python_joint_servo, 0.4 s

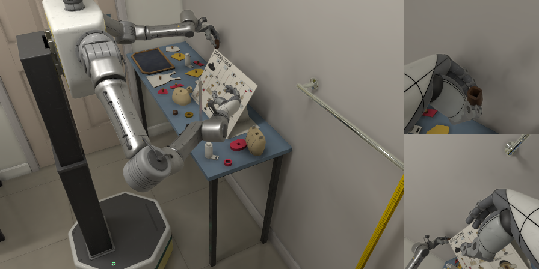R joints -3 67 -33 123 37 15 99, 502 -234 1160, 10 99 -3, 99 -10 4, 37, tips 14 24 134, 26 77 135, 7 77 135, -11 43 71. L joints 33 40 -27 76 23 -51 83, 807 402 1031, 37 -39 -85, -73 -68 0, 24, tips 15 -29 134, 26 -70 135, 7 -69 135, -11 -46 60. Torso joints 911. Base. Camera -63 -1262 1916, 32 70 -64, 90 -43 -1
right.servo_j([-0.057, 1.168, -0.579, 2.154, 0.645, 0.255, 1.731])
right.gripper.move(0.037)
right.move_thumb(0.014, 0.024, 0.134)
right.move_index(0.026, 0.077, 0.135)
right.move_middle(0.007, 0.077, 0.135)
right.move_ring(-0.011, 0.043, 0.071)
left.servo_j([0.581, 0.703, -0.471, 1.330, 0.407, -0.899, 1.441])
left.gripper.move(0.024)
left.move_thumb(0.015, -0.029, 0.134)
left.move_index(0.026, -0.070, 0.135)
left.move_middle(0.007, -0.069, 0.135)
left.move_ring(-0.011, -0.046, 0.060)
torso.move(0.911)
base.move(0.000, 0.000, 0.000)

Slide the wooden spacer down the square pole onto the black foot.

right.servo_j([-0.058, 1.169, -0.578, 2.155, 0.645, 0.254, 1.730])
right.move_thumb(0.014, 0.025, 0.134)
right.move_ring(-0.011, 0.043, 0.072)
left.servo_j([0.550, 0.777, -0.462, 1.572, 0.507, -1.005, 1.384])
left.gripper.move(0.009)
left.move_thumb(0.016, -0.040, 0.131)
left.move_index(0.025, -0.064, 0.134)
left.move_middle(0.007, -0.064, 0.133)
